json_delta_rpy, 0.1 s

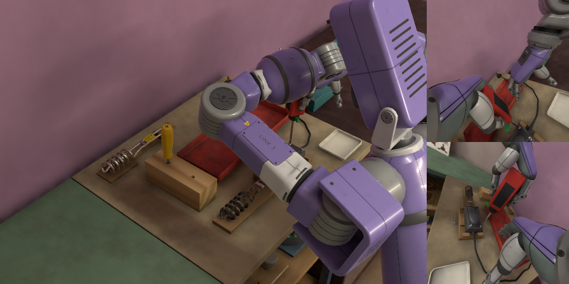R 460 -213 984, 0 1 -100, 48 88 1, 96, tips 15 -12 123, 21 106 124, 4 106 125, -13 107 122. L 447 -102 1058, 4 -3 -100, -97 25 -4, 35, tips 10 -24 124, 18 -73 125, 4 -75 126, -14 -67 121. Base. Camera -335 856 1926, 58 -50 -64, -64 -77 2

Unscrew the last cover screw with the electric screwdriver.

{"left": {"position": {"x": -0.4, "y": -0.1, "z": 1.5}, "grip": 0.21}}
